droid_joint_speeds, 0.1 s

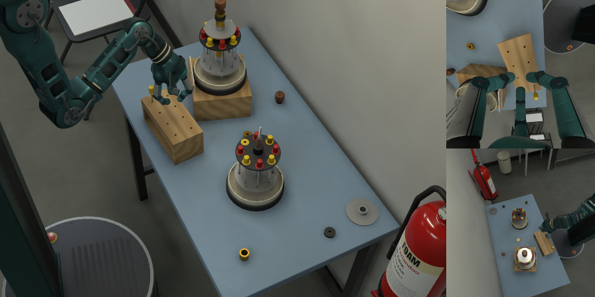R joints -29 0 118 -33 -91 -128, 398 113 224, 5 4 -100, -87 50 -2, 24, tips 0 -20 152, 17 10 152, -17 10 152. Torso joints 818. Base. Camera 226 -1071 1503, 16 60 -79, 97 -25 1

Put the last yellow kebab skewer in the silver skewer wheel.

[-0.86, 0.16, -0.12, -0.25, -0.31, 0.29, 0.84, 0.000, 0.000, 0.000, 0.000, 0.000, 0.000, 0.000, 0.000, 0.000, 0.000, 0.000, 0.000, 0.00]
